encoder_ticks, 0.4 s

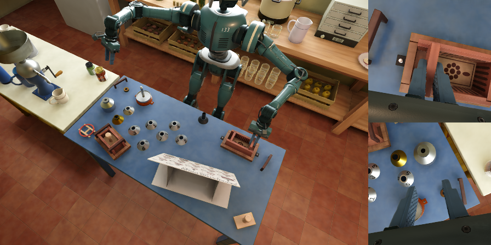R joints 102 68 -85 85 -100 86 33, 540 -465 319, 39 -11 -91, -29 -96 -1, 37. L joints 34 70 -39 94 -114 62 17, 513 453 99, 44 0 -90, -2 -100 -1, 11. Torso joints 419. Base. Camera 1164 370 1152, -47 -26 -85, -48 88 0
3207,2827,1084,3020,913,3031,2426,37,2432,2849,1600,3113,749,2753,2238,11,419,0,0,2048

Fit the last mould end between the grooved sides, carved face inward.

3207,2827,1084,3020,913,3030,2426,37,2424,2842,1595,3106,736,2739,2240,7,419,0,0,2048
